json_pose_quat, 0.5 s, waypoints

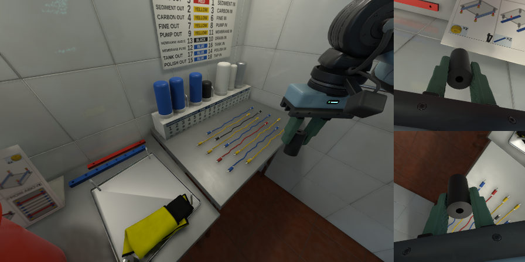R 403 -230 404, 0 0 -100, 6 100 0, 29. L 452 691 362, 31 0 -95, -57 80 -18, 28. Base. Head 0 40. Camera 178 1 615, 77 0 -64, 0 -100 0
{"right": {"position": [0.403, -0.230, 0.404], "rotation": [0.000, -0.031, -1.000, 0.001], "gripper": 0.029}, "left": {"position": [0.452, 0.691, 0.362], "rotation": [0.148, -0.312, 0.937, -0.048], "gripper": 0.028}, "base": [0.000, 0.000, 0.000], "head": [0.001, 0.697]}

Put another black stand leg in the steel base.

{"right": {"position": [0.404, -0.231, 0.404], "gripper": 0.019}, "left": {"position": [0.541, 0.527, 0.277], "rotation": [0.087, -0.344, 0.934, -0.031], "gripper": 0.018}}
